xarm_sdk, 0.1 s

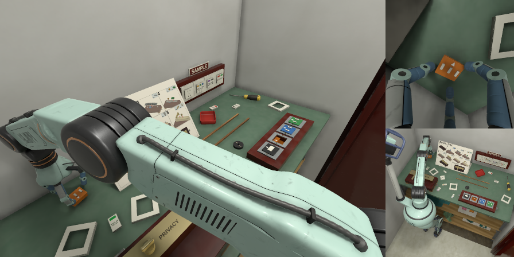R 609 309 52, 0 0 -100, -36 93 0, 66, tips 0 -41 147, 36 20 146, -35 21 147. Base. Camera 65 182 547, 65 -48 -60, -63 -77 -6
arm.set_servo_cartesian([608.7, 309.3, 52.2, -179.8, 0.2, -159.1])
arm.set_gripper_position(394)
arm.move_thumb(0.0, -40.9, 146.5)
arm.move_index(35.5, 20.4, 146.3)
arm.move_middle(-35.4, 20.7, 146.5)
base.move(0.0, 0.0, 0.0)

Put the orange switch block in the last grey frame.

arm.set_servo_cartesian([608.8, 306.3, 43.7, -179.8, 0.2, -159.6])
arm.set_gripper_position(397)
arm.move_thumb(0.0, -40.5, 146.5)
arm.move_index(35.8, 20.6, 146.3)
arm.move_middle(-35.4, 20.8, 146.5)
base.move(-0.1, -0.3, 0.0)
